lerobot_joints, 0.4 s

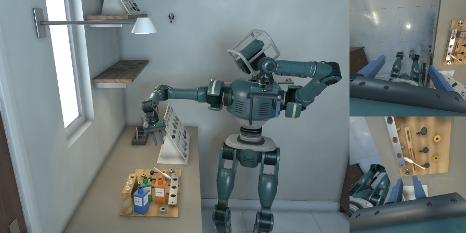R joints 74 87 -72 100 -77 94 -4, 366 -448 1025, -8 22 -97, 28 -93 -23, 26. L joints 134 22 -103 88 -50 97 -116, 413 68 1260, 0 0 -100, 0 -100 0, 110. Torso joints 446. Base. Camera 1690 110 1683, -89 -31 -34, -33 94 -1
{"right_j1.pos": 74.0, "right_j2.pos": 87.3, "right_j3.pos": -72.0, "right_j4.pos": 99.8, "right_j5.pos": -77.1, "right_j6.pos": 93.7, "right_j7.pos": -3.6, "right_grip.pos": 23, "left_j1.pos": 133.6, "left_j2.pos": 22.0, "left_j3.pos": -102.6, "left_j4.pos": 88.0, "left_j5.pos": -50.3, "left_j6.pos": 96.7, "left_j7.pos": -116.1, "left_grip.pos": 100, "t1.pos": 445.7, "forward.pos": 0.0, "left.pos": 0.0, "turn_left.pos": 0.0}

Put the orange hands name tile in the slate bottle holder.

{"right_j1.pos": 74.0, "right_j2.pos": 87.5, "right_j3.pos": -72.0, "right_j4.pos": 99.9, "right_j5.pos": -77.1, "right_j6.pos": 93.7, "right_j7.pos": -3.6, "right_grip.pos": 23, "left_j1.pos": 133.7, "left_j2.pos": 22.0, "left_j3.pos": -102.5, "left_j4.pos": 88.1, "left_j5.pos": -50.2, "left_j6.pos": 96.7, "left_j7.pos": -115.9, "left_grip.pos": 100, "t1.pos": 445.7, "forward.pos": 30.4, "left.pos": 9.0, "turn_left.pos": 0.0}
